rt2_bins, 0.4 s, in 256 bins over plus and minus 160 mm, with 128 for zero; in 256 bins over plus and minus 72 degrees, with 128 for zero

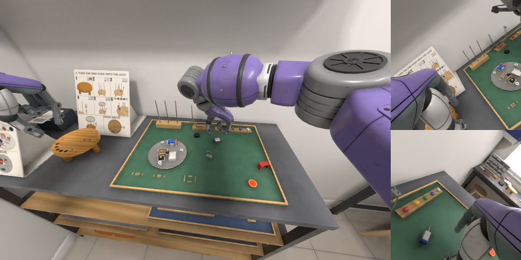R 577 -89 99, -1 4 -100, 8 -100 -4, 27, tips 15 18 124, 15 76 126, 7 44 74, -10 40 66. L 421 331 250, 1 0 -100, -99 15 -1, 16, tips 15 -25 124, 15 -69 126, 7 -44 74, -10 -40 66. Base. Head 0 39. Camera 186 -1 426, 78 0 -63, 0 -100 0

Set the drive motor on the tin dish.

0 128 128 128 128 128 128 184 128 128 128 128 128 128 128 128 128 128 128 128 128 128 128 128 128 128 211 128 128 128 128 128 128 128 128 128 128 128 128 127 120 128 128 128
